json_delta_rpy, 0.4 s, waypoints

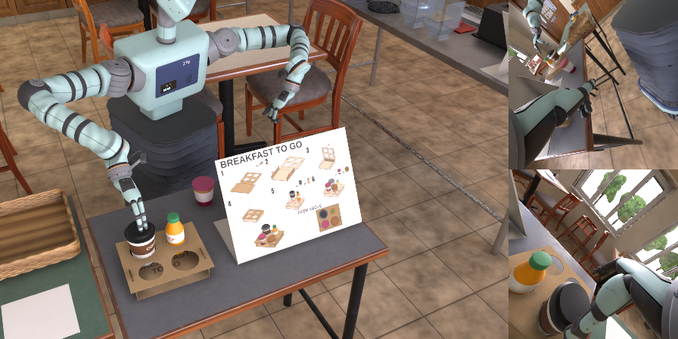R 578 -462 938, 19 -5 -98, 95 -25 20, 81, tips 13 -16 100, 17 91 103, 3 95 102. L 407 244 883, -1 10 -99, -14 98 10, 0, tips 54 -81 67, 19 -56 81, 4 -58 86. Base. Camera 1526 -914 1853, -59 54 -60, 67 74 1

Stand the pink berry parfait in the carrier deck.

{"right": {"position": {"x": -0.9, "y": 4.3, "z": 15.0}, "rotation": {"roll": -0.1, "pitch": 0.5, "yaw": 1.0}, "thumb": {"thumb_x": 0.0, "thumb_y": 4.0, "thumb_z": 1.0}, "index": {"index_x": -0.1, "index_y": -1.8, "index_z": -0.1}, "middle": {"middle_x": 0.0, "middle_y": -1.0, "middle_z": 0.0}}, "left": {"position": {"x": 0.0, "y": 0.0, "z": 0.1}, "rotation": {"roll": -0.1, "pitch": 0.0, "yaw": 0.0}, "thumb": {"thumb_x": 0.0, "thumb_y": 0.0, "thumb_z": -0.1}, "index": {"index_x": 0.0, "index_y": 0.3, "index_z": 0.0}, "middle": {"middle_x": -0.1, "middle_y": -0.3, "middle_z": 0.5}}}
